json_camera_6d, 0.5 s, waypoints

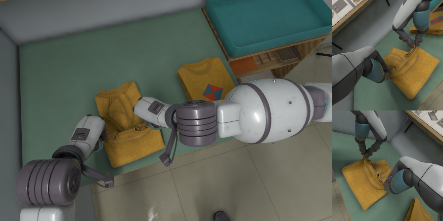R -51 37 633, -6 31 95, -77 -62 15, 0, tips 19 48 154, 25 65 155, 6 62 154. L -199 89 608, -5 30 95, -2 95 -30, 0, tips 15 -51 153, 27 -65 155, 6 -63 155. Base. Camera 721, 2 -38 -93
{"right": {"position": [-0.051, 0.037, 0.633], "rotation": [-0.634, 0.724, -0.271, -0.771, -0.618, 0.153], "gripper": 0.000, "thumb": [0.019, 0.048, 0.154], "index": [0.025, 0.065, 0.155], "middle": [0.006, 0.062, 0.154]}, "left": {"position": [-0.199, 0.089, 0.608], "rotation": [0.999, 0.031, 0.038, -0.018, 0.953, -0.303], "gripper": 0.000, "thumb": [0.015, -0.051, 0.153], "index": [0.027, -0.065, 0.155], "middle": [0.006, -0.063, 0.155]}, "base": [0.000, 0.000, 0.000]}

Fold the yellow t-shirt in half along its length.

{"right": {"position": [-0.079, -0.021, 0.671], "rotation": [-0.635, 0.723, -0.272, -0.770, -0.620, 0.148], "gripper": 0.000, "thumb": [0.024, 0.077, 0.142], "index": [0.029, 0.043, 0.147], "middle": [0.006, 0.055, 0.150]}, "left": {"position": [-0.227, 0.030, 0.646], "rotation": [0.997, 0.021, 0.071, -0.002, 0.966, -0.260], "gripper": 0.000, "thumb": [0.024, -0.079, 0.143], "index": [0.028, -0.044, 0.147], "middle": [0.007, -0.054, 0.150]}, "base": [0.000, 0.000, 0.000]}
